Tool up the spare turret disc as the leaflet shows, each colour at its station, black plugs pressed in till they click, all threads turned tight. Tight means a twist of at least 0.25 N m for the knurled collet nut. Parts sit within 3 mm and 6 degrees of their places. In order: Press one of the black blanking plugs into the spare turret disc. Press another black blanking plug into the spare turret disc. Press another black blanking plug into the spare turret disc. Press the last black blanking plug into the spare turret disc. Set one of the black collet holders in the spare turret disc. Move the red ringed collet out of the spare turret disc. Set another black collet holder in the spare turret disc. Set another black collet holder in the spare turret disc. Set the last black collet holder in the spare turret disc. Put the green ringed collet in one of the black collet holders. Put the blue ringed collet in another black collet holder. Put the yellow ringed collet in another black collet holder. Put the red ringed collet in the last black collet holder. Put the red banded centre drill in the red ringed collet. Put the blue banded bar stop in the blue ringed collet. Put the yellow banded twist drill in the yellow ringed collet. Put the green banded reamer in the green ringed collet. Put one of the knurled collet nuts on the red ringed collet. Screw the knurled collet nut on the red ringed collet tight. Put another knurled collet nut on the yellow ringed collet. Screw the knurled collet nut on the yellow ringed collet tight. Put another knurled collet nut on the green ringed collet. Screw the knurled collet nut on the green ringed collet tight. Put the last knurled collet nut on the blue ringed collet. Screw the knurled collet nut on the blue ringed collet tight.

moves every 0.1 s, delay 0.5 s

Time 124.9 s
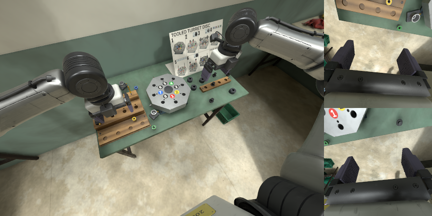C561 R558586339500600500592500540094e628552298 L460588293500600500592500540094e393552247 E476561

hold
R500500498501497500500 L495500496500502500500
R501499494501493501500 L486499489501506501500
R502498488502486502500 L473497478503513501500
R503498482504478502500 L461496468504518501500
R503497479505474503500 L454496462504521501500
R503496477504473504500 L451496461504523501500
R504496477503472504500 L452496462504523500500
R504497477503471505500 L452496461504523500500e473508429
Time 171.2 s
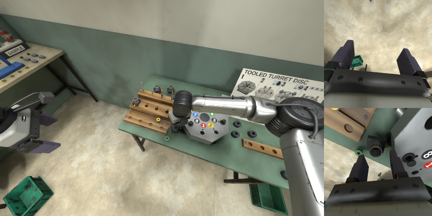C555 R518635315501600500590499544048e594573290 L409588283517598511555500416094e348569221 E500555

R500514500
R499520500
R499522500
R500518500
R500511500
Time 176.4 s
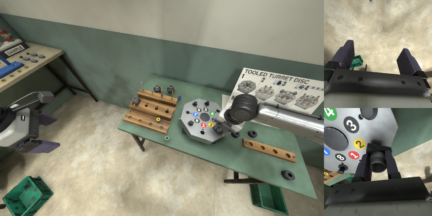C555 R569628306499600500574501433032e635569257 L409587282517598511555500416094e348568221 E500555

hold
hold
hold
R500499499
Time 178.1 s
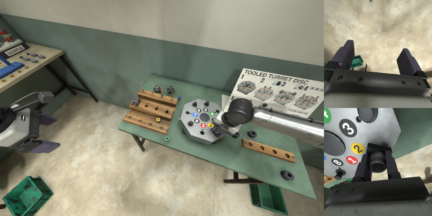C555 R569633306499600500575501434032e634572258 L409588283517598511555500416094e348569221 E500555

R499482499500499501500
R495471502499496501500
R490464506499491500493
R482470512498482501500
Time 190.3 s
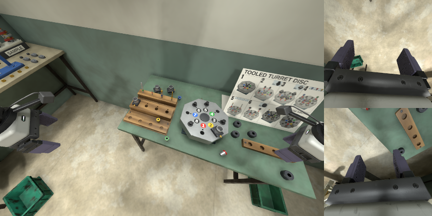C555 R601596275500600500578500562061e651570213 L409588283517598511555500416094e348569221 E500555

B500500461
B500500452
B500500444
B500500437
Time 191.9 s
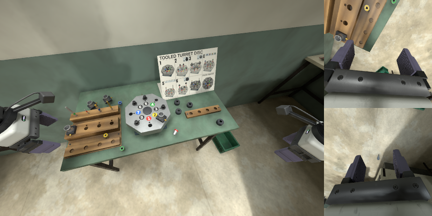C556 R610592265500600500582500557061e656566201 L420584285518598510549500413094e355565227 E500555

B500500458
B500500467
B500500476
B500500487
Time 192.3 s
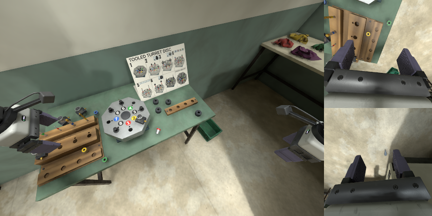C555 R607594266500600500581500558061e653567202 L416585285518598510550500414094e352566226 E500555

hold
hold
B500500500 E501500
E515500
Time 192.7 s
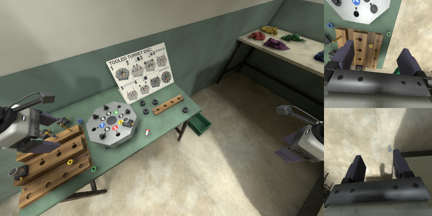C556 R606591271500600500579500561061e655564208 L414583283518598511553500415094e352563222 E500555

E542498
E576496
E604495
E617495
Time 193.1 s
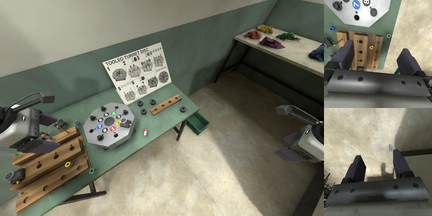C556 R602593272500600500579500561061e651566209 L410585282518598511554500416094e348565221 E500555

E611495
E586496
E551497
hold
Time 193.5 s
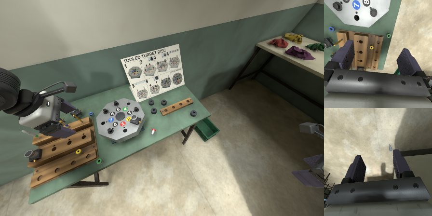C556 R607594258500600500587500549061e646568189 L418586295519598508541500409094e349567244 E515555

hold
hold
hold
hold
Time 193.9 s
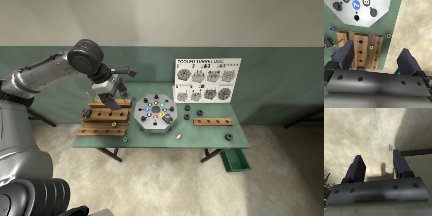C554 R605595206500600500600500504061e609568126 L456586326521598499494500400094e370567312 E538554

hold
L497505509500498501500
L493512519500495502460
L489520532500493503460
L486526543500491503460
L484530549500489504500
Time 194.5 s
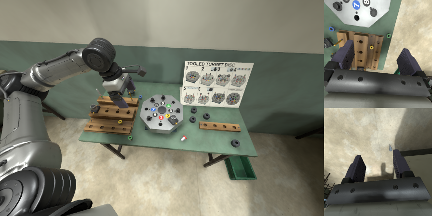C554 R603598194500600500600500496061e600571115 L463589326520598497487500401094e376570319 E540554

L483531550501488504460
L483531550501489504465
L482531551500489505500
L483531551500488505500
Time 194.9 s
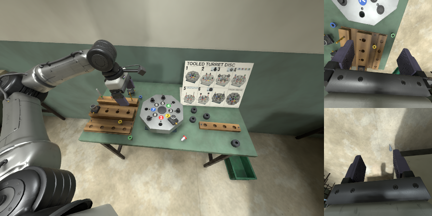C554 R603598194500600500600500496061e600571115 L459596336518598498495499400094e375572317 E540554

L484531550500488504500
L484531550500489504500
L483531550500489504500e521506514
L484532547500489504500e524506515
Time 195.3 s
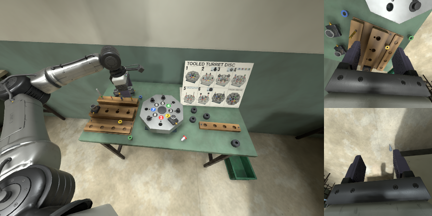C554 R603598194500600500600500496061e600571115 L452609358512599500512499401061e377574319 E540554

L486531542500490504500
L491526529500493503500
L495519517500495502500
L498510507
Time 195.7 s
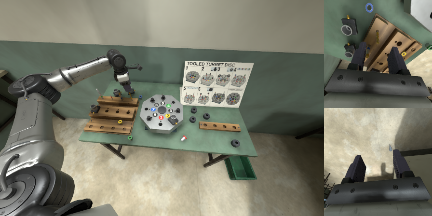C554 R603598194500600500600500496061e600571115 L445623380505600500528499404048e384578324 E540554

L500503502
hold
hold
hold
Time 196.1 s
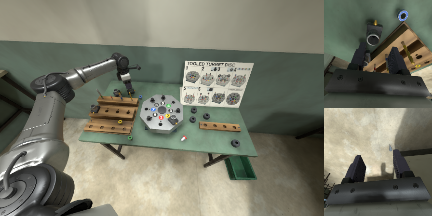C553 R606592197500600500600500497061e604566118 L442630397500600500541500409048e395576331 E540554

L500500500
L500503500
L500509500
L500517500
L500522500
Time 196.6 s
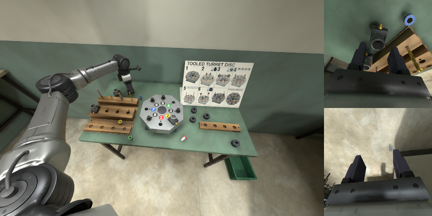C553 R604593196500600500600500497061e602567116 L441632397500600500542500409048e395577330 E540554

L500521500
L501515500
L500508500
hold
hold
